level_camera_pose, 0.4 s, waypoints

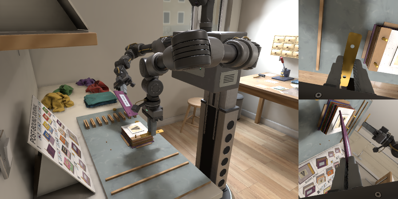R -148 362 1036, 19 36 -91, 79 -61 -8, 3. L 6 438 737, -1 100 0, -43 0 90, 21. Base. Camera 1371, 0 36 93, 100 1 0
R463591509519536409579439492003 L501610434499600500457500590021 B500500500

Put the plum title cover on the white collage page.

R474598500504520402548414484000 L501610435500600500453500588000
